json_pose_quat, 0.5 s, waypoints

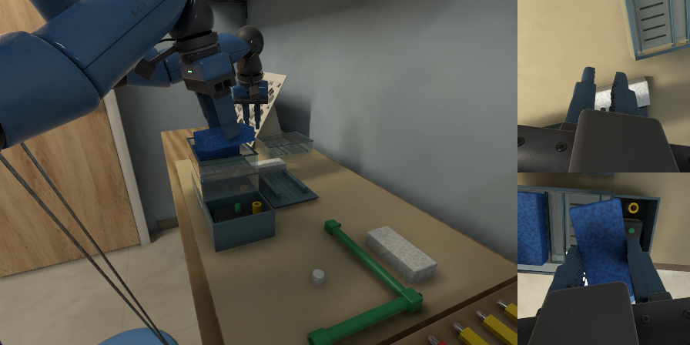R 396 45 221, 24 5 -97, 25 -97 1, 47. L 548 314 148, 9 22 -97, 91 -41 0, 20. Base. Camera 288 -417 347, 32 85 -42, 93 -36 -2
{"right": {"position": [0.396, 0.045, 0.221], "rotation": [0.011, -0.985, -0.125, -0.122], "gripper": 0.047}, "left": {"position": [0.548, 0.314, 0.148], "rotation": [0.066, -0.832, -0.541, -0.100], "gripper": 0.020}, "base": [0.000, 0.000, 0.000]}

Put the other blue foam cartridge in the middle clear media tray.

{"right": {"position": [0.401, 0.083, 0.198], "rotation": [0.000, -0.993, -0.003, -0.122], "gripper": 0.037}, "left": {"position": [0.598, 0.366, 0.096], "rotation": [0.084, -0.702, -0.702, -0.086]}}
